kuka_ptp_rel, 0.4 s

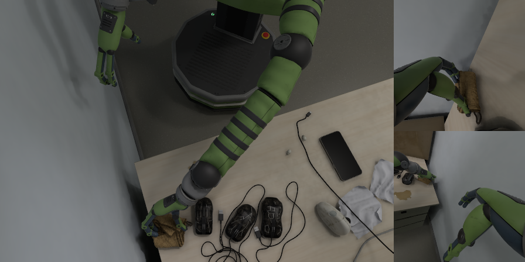R joints -19 26 5 105 -63 35 65, 644 -75 287, 0 0 -100, 100 0 0, 118, tips 15 -28 141, 23 110 144, 6 110 144. L joints 13 82 30 38 -40 14 -66, 980 209 28, 55 28 -78, -54 84 -8, 72, tips 15 3 145, 23 -85 144, 6 -84 144. Torso joints 444. Camera 922 276 945, -27 -14 -95, -44 90 0

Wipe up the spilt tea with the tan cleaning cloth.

L: PTP_REL {A1 -0.08, A2 -0.56, A3 -0.67, A4 0.90, A5 0.01, A6 -0.43, A7 0.75}
